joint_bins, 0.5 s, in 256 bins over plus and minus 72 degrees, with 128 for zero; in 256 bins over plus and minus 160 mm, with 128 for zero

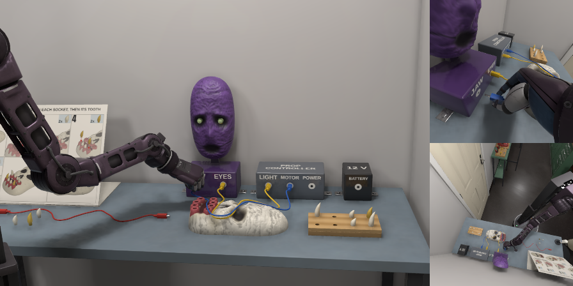R joints -2 16 73 80 -16 -53 76, 151 -665 852, 38 -34 -86, -67 -74 0, 3, tips 13 27 104, 13 49 106, 5 37 56, -8 35 50, -18 34 45. Torso joints 786. Base. Camera -1090 -23 1390, 83 -48 -28, -51 -86 -5

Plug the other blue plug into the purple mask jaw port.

133 129 129 121 122 137 135 0 128 128 128 128 128 128 128 128 128 128 128 128 128 128 128 128 128 128 128
